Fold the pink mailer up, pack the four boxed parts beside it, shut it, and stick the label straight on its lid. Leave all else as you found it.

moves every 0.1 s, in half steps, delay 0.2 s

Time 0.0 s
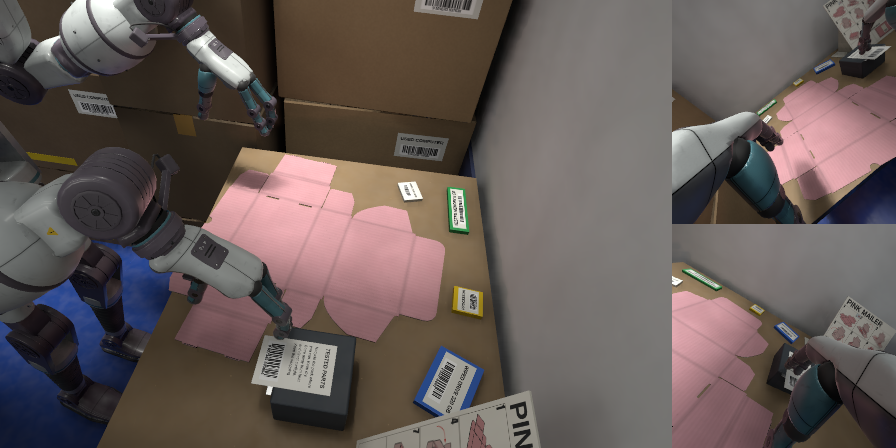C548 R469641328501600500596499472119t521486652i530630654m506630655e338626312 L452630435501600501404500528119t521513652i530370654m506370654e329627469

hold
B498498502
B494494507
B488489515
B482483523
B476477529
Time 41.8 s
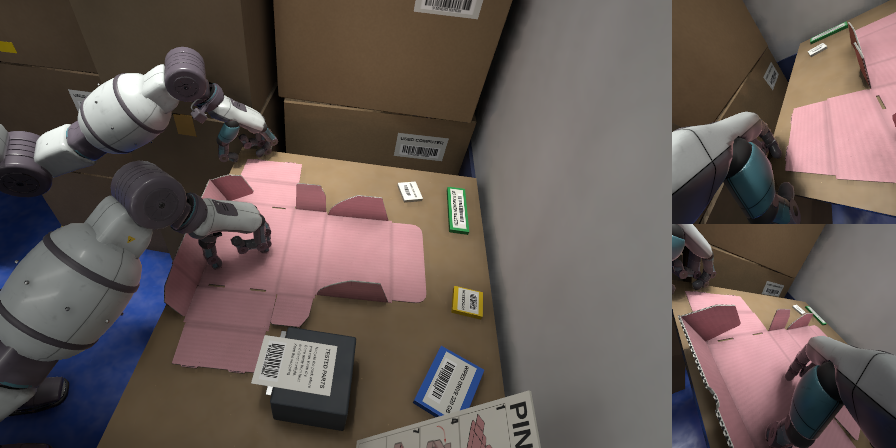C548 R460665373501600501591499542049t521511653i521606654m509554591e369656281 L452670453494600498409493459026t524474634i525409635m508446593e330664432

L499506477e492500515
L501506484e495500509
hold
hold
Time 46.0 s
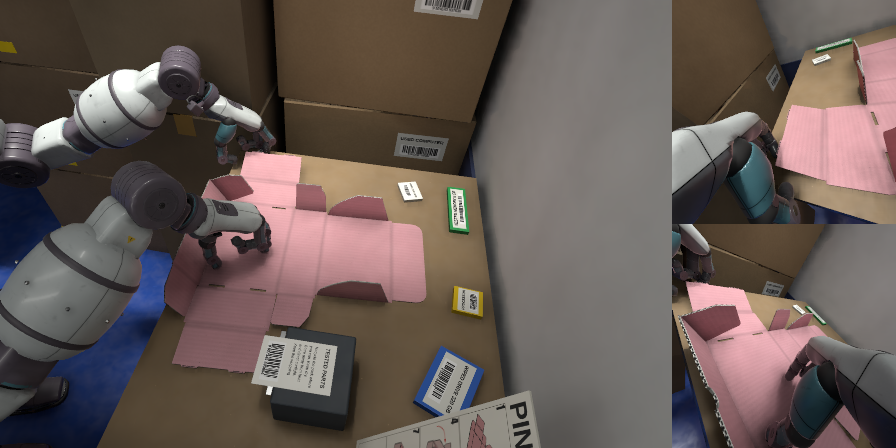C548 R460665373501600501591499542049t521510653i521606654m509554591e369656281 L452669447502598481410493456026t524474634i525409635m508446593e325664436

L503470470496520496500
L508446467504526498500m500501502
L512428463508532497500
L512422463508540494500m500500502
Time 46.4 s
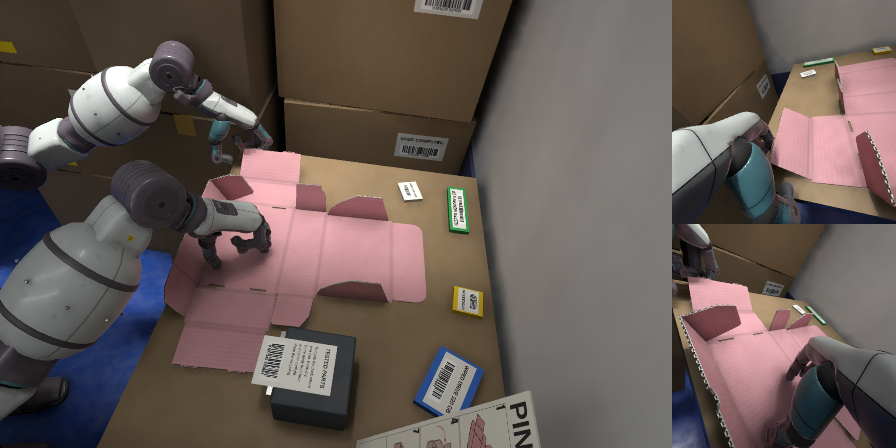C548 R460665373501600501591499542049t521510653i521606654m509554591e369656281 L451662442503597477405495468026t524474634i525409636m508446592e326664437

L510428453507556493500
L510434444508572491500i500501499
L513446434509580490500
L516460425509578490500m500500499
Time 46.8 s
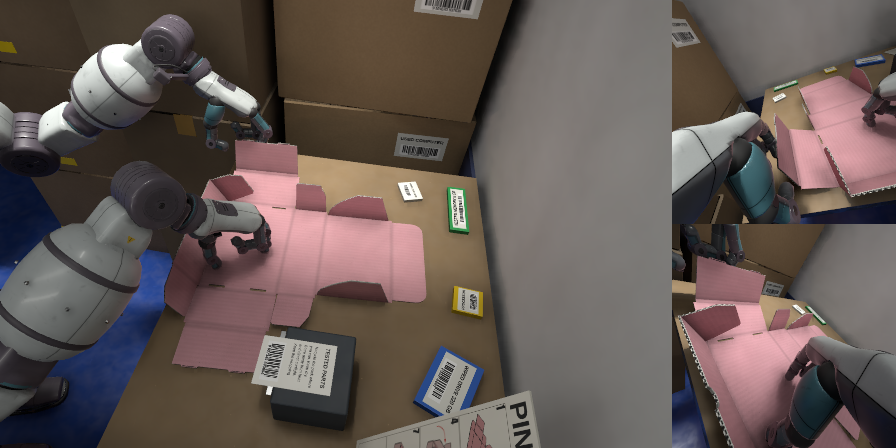C548 R460665373501600501591499542049t521510653i521606654m509554591e369656281 L453646432501599483400502506026t524474634i525409635m508446594e333657445

Rt500498500i500502500m500500501 L514478421505566494500
R500522497t500496500i500503500m500500502 L515490433503548497500
R500506497i500504500 L522484487504524498500i500499500e534480501
R500486497t500496500 L529468539508504497500
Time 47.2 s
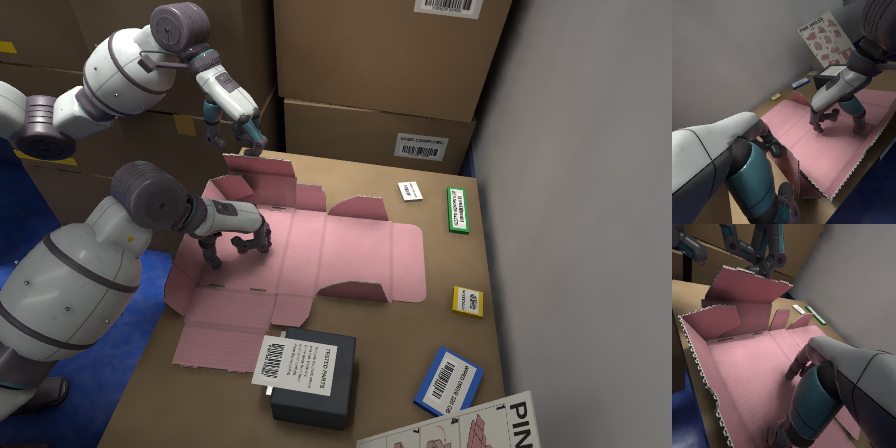C548 R460665373500600501591499542050t521510653i521606654m509554592e369656281 L455640417499599490414505551026t524474634i525410635m508446593e343651449

R501456499i500504500 L539442532510504498500
R501424501i500502500 L542428492511512499500
R501414499 L538432470510514501500
R501418496i500499500 L528452474508510500500
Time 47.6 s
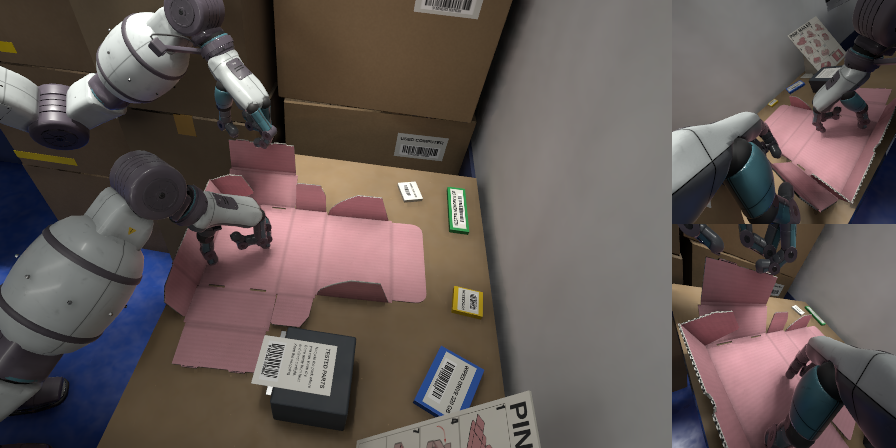C548 R460657373499600500591501542056t521506653i521611654m509554593e373654283 L463630421500600496418502557026t524474634i525409635m508446593e354642451

R501434499i500499500 L516474488
R500452503
R499476501
R500490500
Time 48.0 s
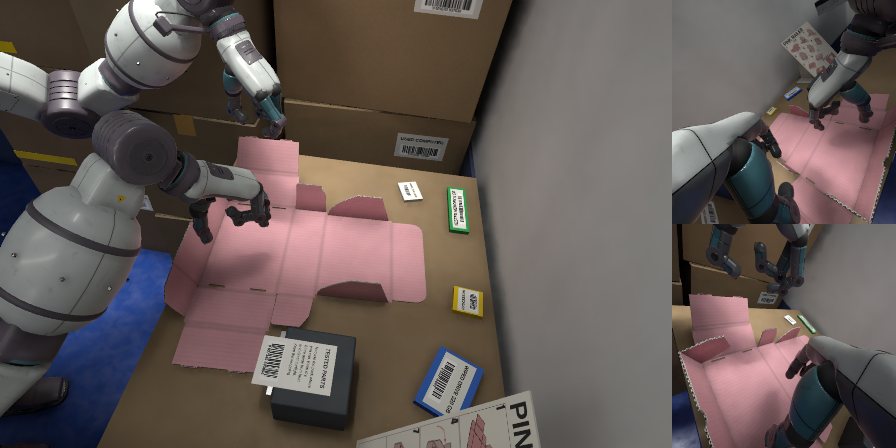C548 R460643373498600500591502542056t521506653i521610654m509554593e380649285 L466623417500600500421500561026t524474634i525409635m508446593e360636450

hold
hold
hold
hold
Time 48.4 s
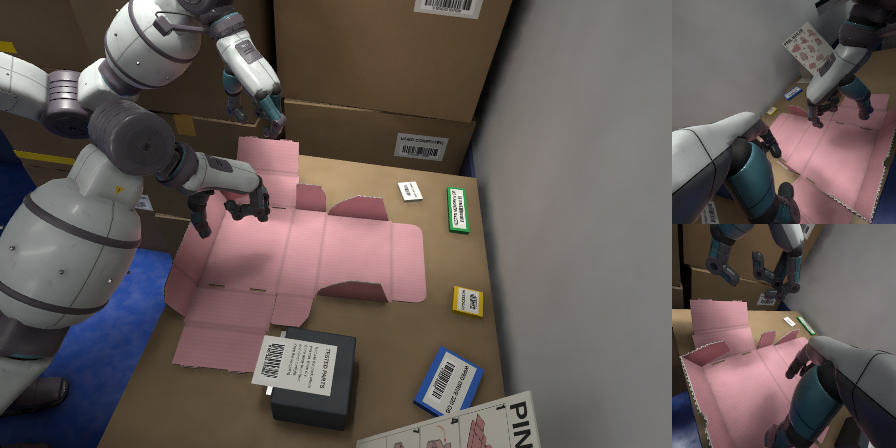C548 R460641373498600500591502542056t521506653i521610654m509554593e380649286 L466623417500600500420500561026t524474634i525409635m508446593e360637450

L497500500
L496498499
L497498500
hold
hold
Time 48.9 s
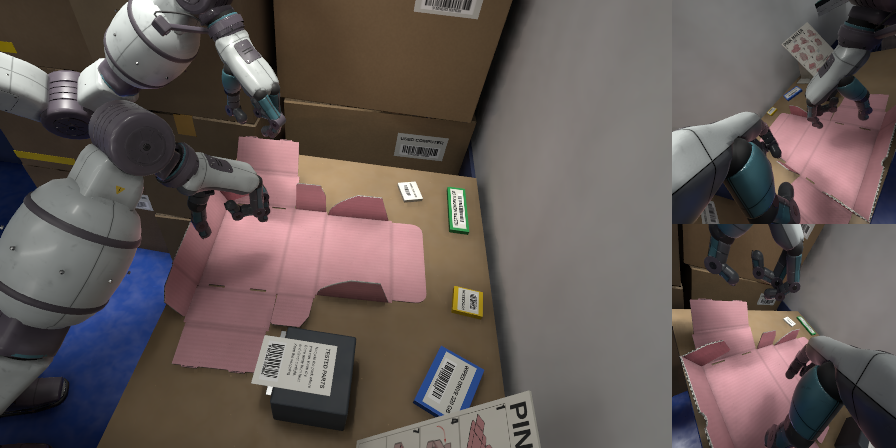C548 R460641373498600499591502542056t521506653i521610654m509554593e380649286 L466623417500600500420500561026t524474634i525409635m508446593e360637451

hold
Li500499502
Lt500504507i498493510
Lt500517517i497480518
Lt500529518i497469515
Lt497531510i499474506
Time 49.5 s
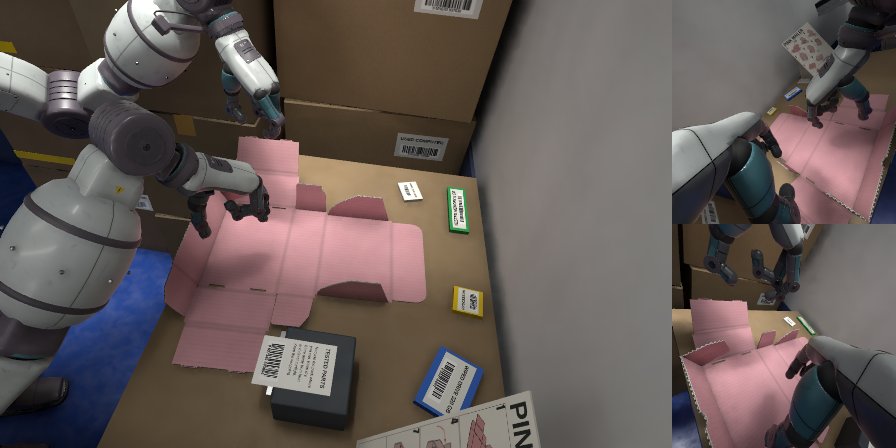C548 R460641373498600499591502542056t521506653i521610654m509554593e380649286 L466623417500600500420500561038t525481643i522398647m508446593e360637451

Lt497522501i500488500
Li501495499
hold
hold
hold
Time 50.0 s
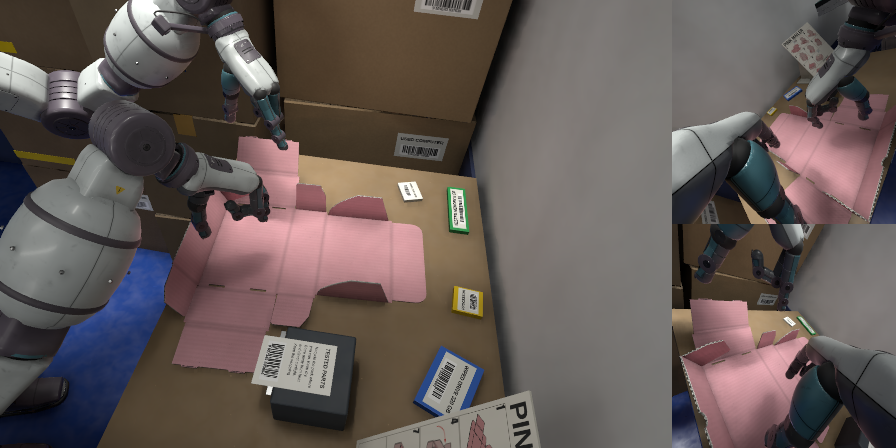C548 R460641373498600499591502542056t521506653i521610654m509554593e380649286 L466623417500600500420500561084t521514652i522371653m508446593e360637451

R509500490t500504500i500496500 L497504489t500498501i500503501
R519500476t500506500i500493498 L496506475t500494501i500506501
R529500459t501509494i501490492 L492510458501500501500t500491501i500509501
R537502450t502511487i502490487 L491512447501498501500t500489501i500509500
R542504444t502510484i503491484 L490516442t500489501i499506499
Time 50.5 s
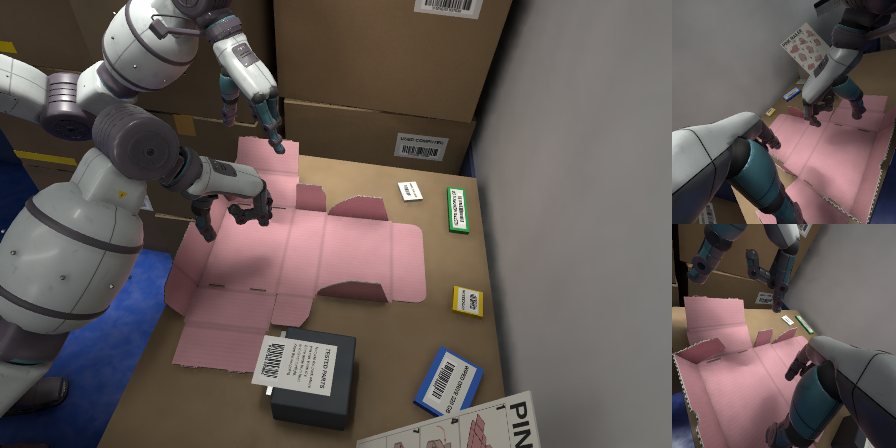C548 R464641368498600499591502542045t522513652i522601651m509554593e381648283 L465624413500600500420500561075t522509653i522381656m508446593e360638449

R542506444499500499500t501506487i502492489 L490520445500498503500i500504498
R541508445498500496500t500506493i501492495 L490528451500498503500i500501499e493522469
R538516448498500493500t500505497i500497499 L492536455t500499498i500503500
R537524450497502489500t500507499i500496500 L494546465500498500500i500504500
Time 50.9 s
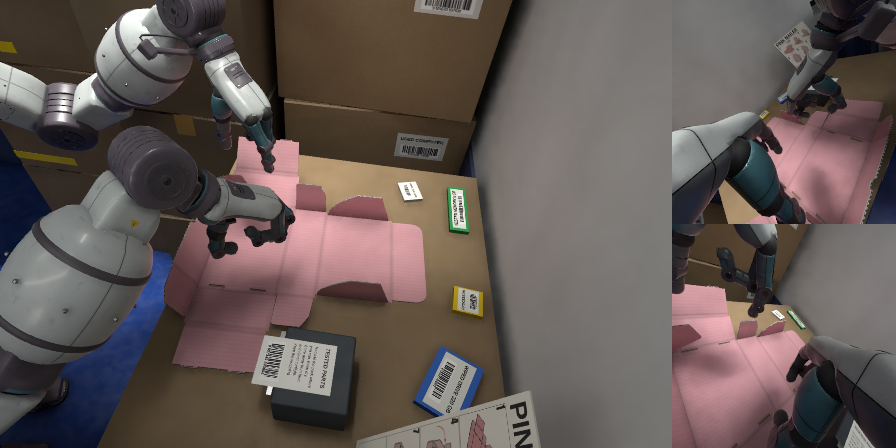C548 R473643356499600498591502542027t524524635i525589635m509554593e382646276 L463628401499600501419498559060t522497654i522388655m508446593e359642443

R536528451495502488500t500502501i500499500 L494552476t500497500
R534532453494500486500t500501500i501494498m500500499 L496556486t500499500i500499500
R534532453494500486500i500499500m500500501 L500558494t500492500i500507500m500500499
R533536454495500485500t500503499i500499501e481502461 L499560499t499500500i500501500m500499500
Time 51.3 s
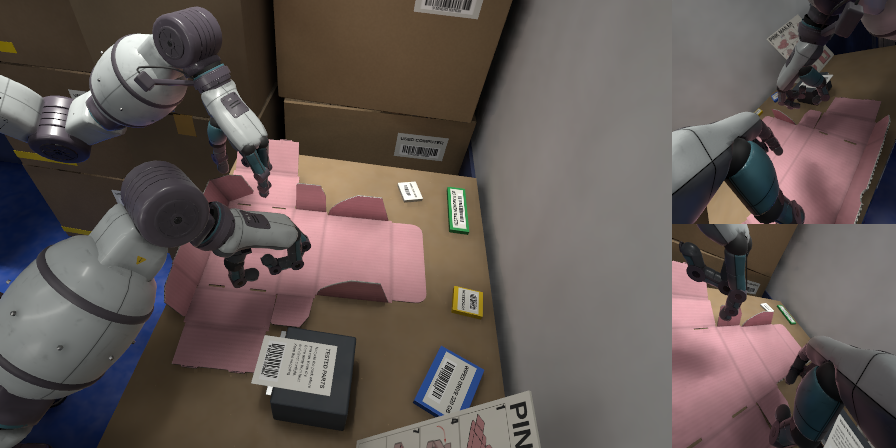C548 R481648346507600495591496542021t524529634i525585635m509554592e379646268 L462639395499600501419498558056t522495654i522391655m508446593e355647440

R532538456495502485500t501504498i501497499m500500499 L500560500t499500500
R529546462495502488500t501511496i502489496m500500496 L500560500t500501500m500500501
R521552471497500492500t500501500i500500501m500501500 L500558500
R512550484497500495500t500499501i499504502m500500502 L499548501
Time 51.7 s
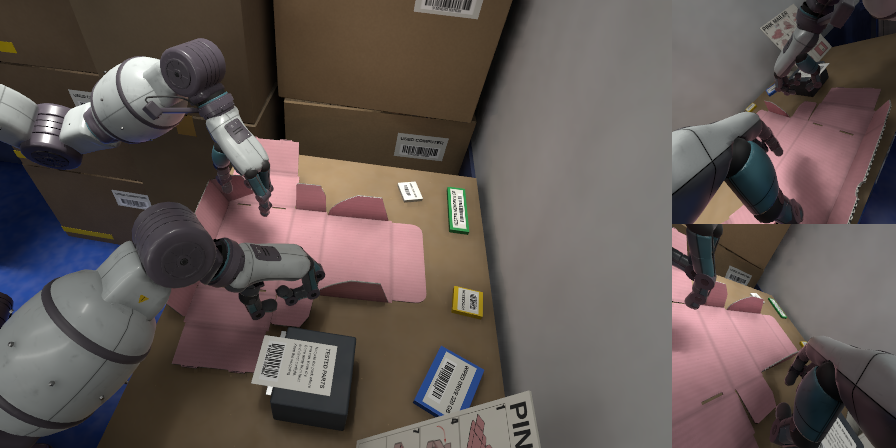C548 R488656336516598491590489541012t524534632i527579633m509554591e375647262 L462651395498600501419498559054t521493654i522392655m508445593e349651439

R505538494498500496500 L499534501
R500520500 L500518500
hold
hold
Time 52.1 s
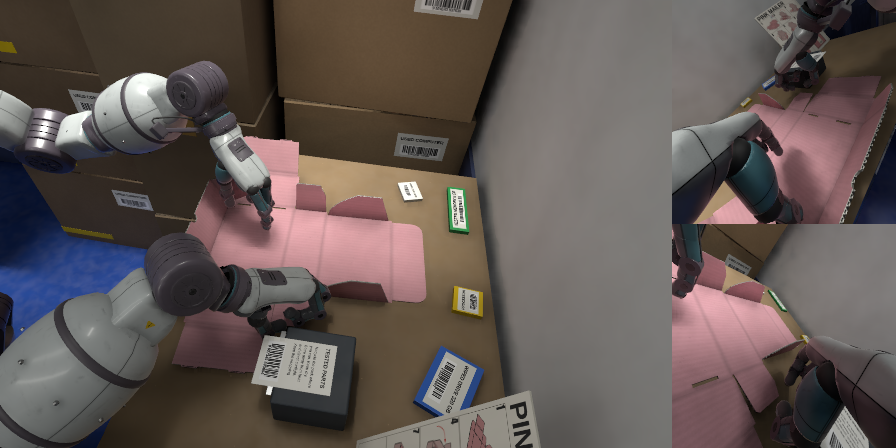C548 R490664334519598490590487542015t524533633i526583635m509554593e372649260 L462659395499600501419498559053t522492654i522392655m508446593e346653439

hold
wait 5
R500510500503500497500 L500518500
R499518499504500493500 L500538500500498500500
R499526499505500491500 L499546499
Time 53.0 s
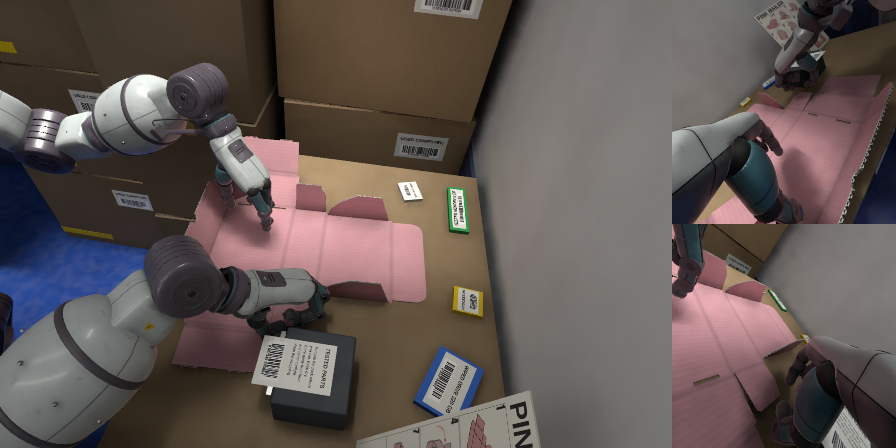C548 R490665334520598491590486542015t524533633i526583635m509554593e371649260 L462660395499600501419498559053t522492654i522392655m508446593e345654439

R500522500504502493500 L499538499
R503516508503516494500 L499526501
R507508517500528497500 L499524501
R505498518500520500500 Li500499500
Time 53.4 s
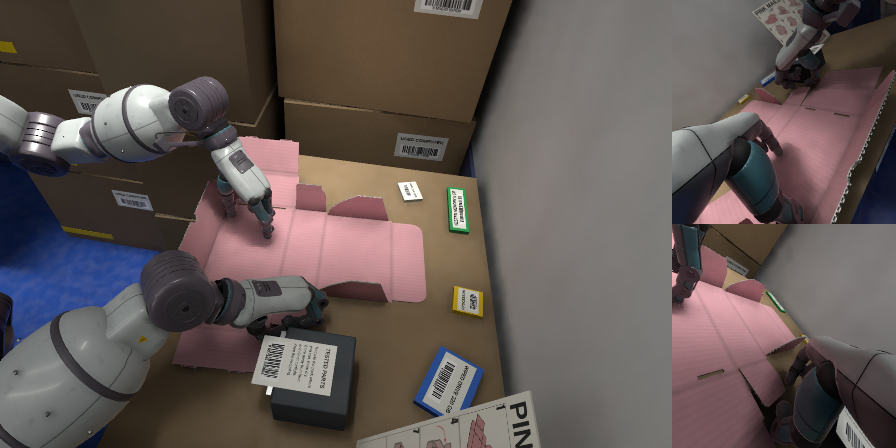C548 R490668334525597492591480537015t524533633i526583635m509554593e367653261 L462665395500600500418500558052t521492653i521393655m508446593e342655438

R504482514501508501500
R504474517506500503500t502500500 Li500498500
R504470522510498504500t503500500
R506468532513498506500
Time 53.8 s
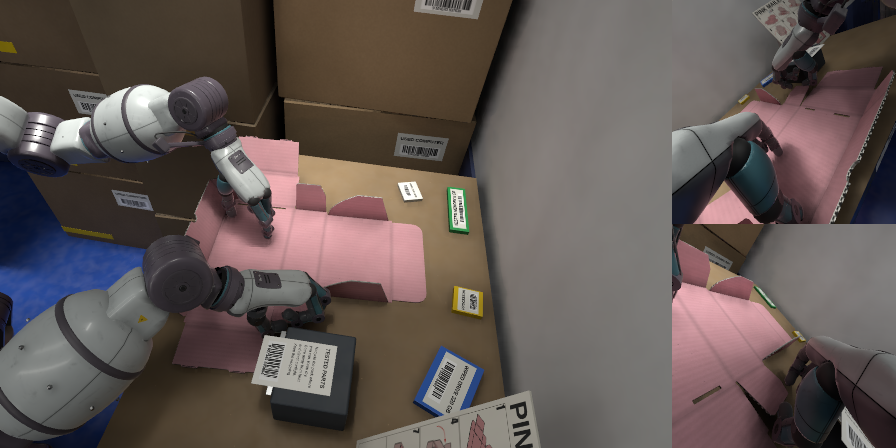C548 R490665337523597492594480529016t522533633i526583635m509554593e368654267 L462665395500600500418500558053t521493653i521393654m508446593e342655438

R508468542515498508500 Li501497500
R508474551513498509500t506500501
R510484558511498512500
R510486560503500511500 Li501497501
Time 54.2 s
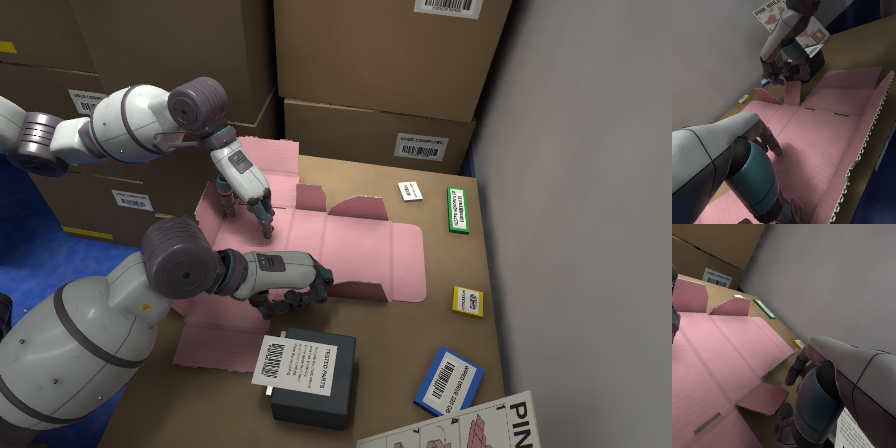C548 R491658344519598503594482529016t524533633i526583635m509554593e372652271 L462665395500600500418500558052t521492653i521393654m508446593e342655438

R508494560499500510500 Li500497501
R507510568498496509500 Lt499500499
R505524569499492507500
R504536552t500501499 Li500496500
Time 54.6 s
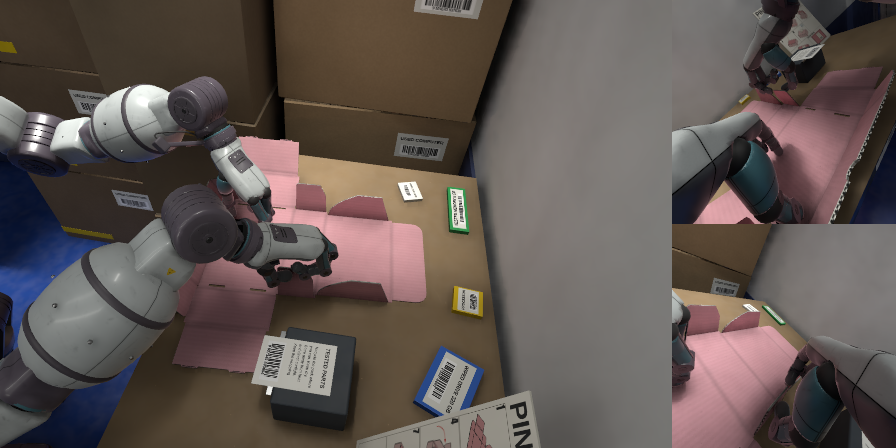C548 R492657357511599504595488530016t526532634i526583635m509554593e378650282 L462665395501600500418501558052t522492653i522393655m508446593e342656438

R503542532t499501499e498504514
R504542517
R503540508t499500500 Li500496499
R504534504500500500500t499499500 Lt499500501
